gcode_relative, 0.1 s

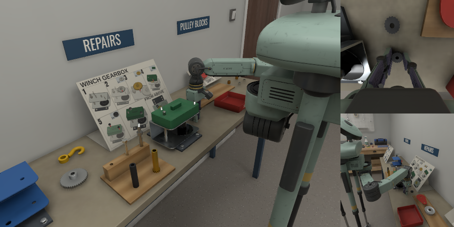R 595 -142 20, 0 0 -100, 3 -100 0, 27. Base. Camera 37 610 536, 62 -63 -47, -73 -68 -5

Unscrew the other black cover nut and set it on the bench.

G91 G1 X0.0 Y0.0 Z0.0 A0.0 B0.0 C-0.5 S39.0
